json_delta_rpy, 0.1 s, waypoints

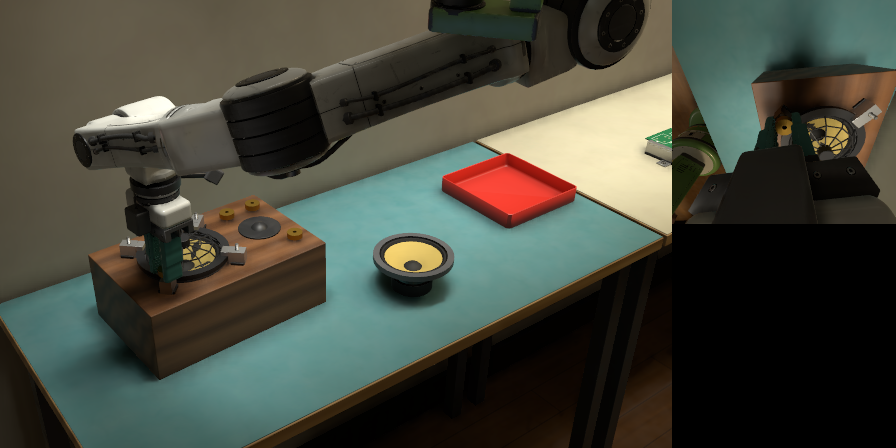R 863 55 960, 0 0 -100, 88 -48 0, 23. Base. Camera 329 967 1650, 25 -82 -51, -96 -29 0

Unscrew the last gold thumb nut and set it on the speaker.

{"arm": {"position": {"x": -0.8, "y": -0.6, "z": 0.3}, "rotation": {"roll": -0.1, "pitch": 0.0, "yaw": 16.0}, "grip": 0.14}, "base": {"forward": 0.1, "left": -0.5, "turn_left": 0.0}}
